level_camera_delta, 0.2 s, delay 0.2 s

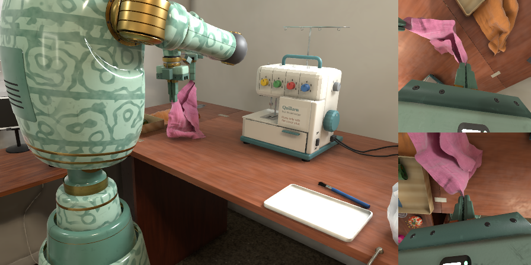R -94 251 1186, 2 100 1, 89 -1 -45, 2. L -26 195 1348, 0 100 0, 11 0 99, 2. Base. Camera 416, 0 31 95, 100 0 0

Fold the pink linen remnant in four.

R515456466500481500502 L481477492500468500502 B500500500
